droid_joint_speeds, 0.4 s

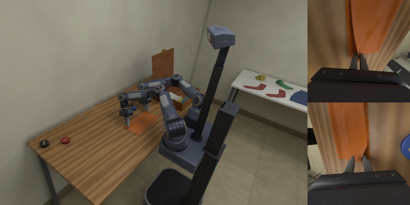R joints 25 80 57 69 -60 93 -50, 489 -126 27, -47 13 -87, 88 1 -47, 24. L joints -41 95 -77 67 -132 -90 -108, 487 132 28, -45 24 -86, -89 -1 46, 6. Torso joints 591. Base. Camera -251 997 1006, 43 -71 -55, -81 -57 11

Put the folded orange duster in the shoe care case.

[0.00, -0.01, 0.00, 0.00, 0.01, 0.01, 0.00, 0.78, 0.00, 0.00, 0.00, -0.01, 0.00, -0.01, 0.00, 0.76, 0.000, 0.000, 0.000, 0.000]
